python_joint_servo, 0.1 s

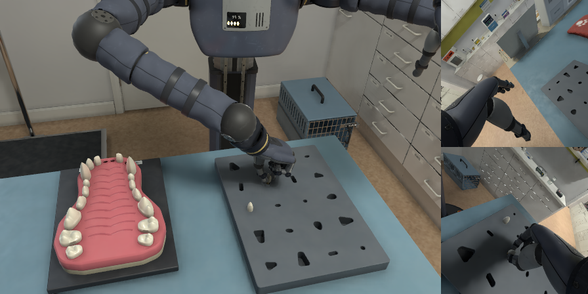R joints 91 20 -113 88 129 -47 -68, 463 22 47, 0 0 -100, -40 92 0, 0, tips 15 36 124, 16 58 126, 6 44 70, -10 40 62, -21 39 57. L joints 83 55 -50 108 68 -98 43, 546 274 324, 0 0 -100, -100 0 0, 96, tips 15 12 123, 21 -106 124, 4 -106 125, -13 -107 122, -28 -104 102. Torso joints 738. Base. Camera 1133 -159 682, -77 8 -63, 8 100 2
right.servo_j([1.596, 0.357, -1.970, 1.532, 2.259, -0.821, -1.183])
right.gripper.move(0.000)
right.move_thumb(0.015, 0.036, 0.124)
right.move_index(0.016, 0.058, 0.126)
right.move_middle(0.006, 0.044, 0.070)
right.move_ring(-0.010, 0.040, 0.062)
right.move_little(-0.021, 0.039, 0.057)
left.servo_j([1.449, 0.953, -0.879, 1.882, 1.182, -1.717, 0.751])
left.gripper.move(0.096)
left.move_thumb(0.015, 0.012, 0.123)
left.move_index(0.021, -0.106, 0.124)
left.move_middle(0.004, -0.106, 0.125)
left.move_ring(-0.013, -0.107, 0.122)
left.move_little(-0.028, -0.104, 0.102)
torso.move(0.738)
base.move(0.000, 0.000, 0.000)

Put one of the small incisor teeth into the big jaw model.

right.servo_j([1.621, 0.367, -1.954, 1.548, 2.263, -0.841, -1.163])
right.move_thumb(0.016, 0.045, 0.122)
right.move_index(0.017, 0.050, 0.123)
right.move_middle(0.006, 0.044, 0.067)
right.move_ring(-0.010, 0.040, 0.059)
right.move_little(-0.020, 0.039, 0.054)
